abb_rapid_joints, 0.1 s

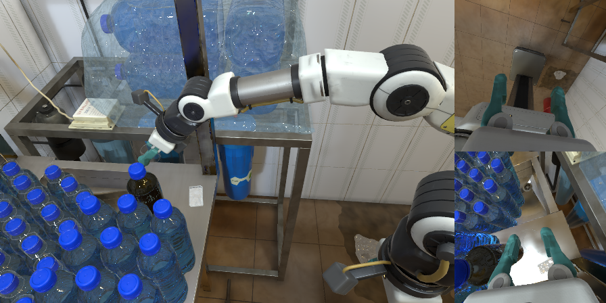R joints 4 61 0 45 -1 33 1, 751 -229 165, 66 -6 -75, -8 -100 0, 34. L joints -24 0 2 126 0 54 27, 338 40 182, 0 0 -100, 0 -100 0, 72. Torso joints 671. Camera 509 207 611, 12 -70 -70, -99 -11 -5
T_ROB_R: MoveAbsJ [4.0,60.5,-0.2,45.4,-0.7,32.5,1.1], vmax, fine, tool0;
T_ROB_R: g_MoveTo 34.2;
T_ROB_L: MoveAbsJ [-24.1,-0.1,2.5,125.8,0.0,54.3,26.5], vmax, fine, tool0;
T_ROB_L: g_MoveTo 72.0;
Set_torso [671.1];

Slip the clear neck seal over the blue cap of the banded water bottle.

T_ROB_R: MoveAbsJ [3.4,56.8,-0.4,41.7,-0.8,40.2,1.6], vmax, fine, tool0;
T_ROB_R: g_MoveTo 33.0;
